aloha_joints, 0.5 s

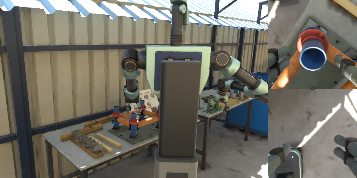R joints -15 58 122 47 -78 117, 421 -389 319, 29 0 -96, 0 -100 0, 73, tips 0 -46 145, 12 45 147, -12 45 147. L joints 33 -1 65 0 -98 -105, 590 230 243, 0 -1 -100, 26 97 -1, 75, tips 0 46 145, 12 -46 147, -12 -47 147. Torso joints 873. Base. Camera -1143 191 827, 98 2 -22, 2 -100 1
[0.576, -0.010, 1.140, -0.001, -1.709, -1.830, 0.60, 0.000, 0.046, 0.145, 0.012, -0.046, 0.147, -0.012, -0.047, 0.147, -0.257, 1.004, 2.133, 0.819, -1.365, 2.050, 0.58, 0.000, -0.046, 0.145, 0.012, 0.045, 0.147, -0.012, 0.045, 0.147, 0.873, 0.000, 0.000, 0.000]

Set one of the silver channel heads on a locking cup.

[0.328, 0.170, 1.466, 0.118, -1.871, -2.077, 0.43, 0.000, 0.036, 0.145, 0.012, -0.038, 0.146, -0.012, -0.038, 0.146, -0.256, 1.000, 2.130, 0.817, -1.365, 2.046, 0.58, 0.000, -0.047, 0.146, 0.012, 0.044, 0.147, -0.012, 0.045, 0.147, 0.873, 0.000, 0.000, 0.001]
